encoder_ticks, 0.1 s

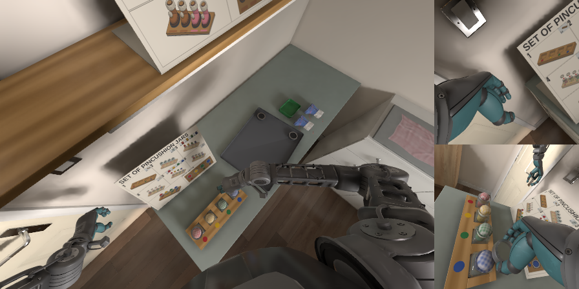R joints 13 57 -64 128 50 -45 -25, 249 -96 134, 1 0 -100, 10 99 0, 50, tips 15 14 124, 23 78 125, 6 79 125, -11 43 56. L joints -23 117 -41 138 -12 -45 134, 296 428 209, 0 2 -100, -96 -28 -1, 29, tips 15 -25 124, 24 -69 125, 6 -69 126, -10 -40 66. Torso joints 614. Base. Head -19 69. Camera 213 -18 872, 34 -12 -93, -33 -94 0
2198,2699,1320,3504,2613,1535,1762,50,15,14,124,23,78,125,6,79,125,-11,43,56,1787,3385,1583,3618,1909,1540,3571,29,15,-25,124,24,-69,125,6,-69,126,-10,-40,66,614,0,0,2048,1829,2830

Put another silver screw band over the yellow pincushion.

2207,2617,1271,3506,2568,1469,1741,35,16,28,122,23,71,125,6,70,123,-10,42,56,1788,3385,1582,3618,1908,1541,3572,29,15,-25,124,23,-69,126,6,-69,126,-10,-40,66,614,0,0,2048,1830,2829
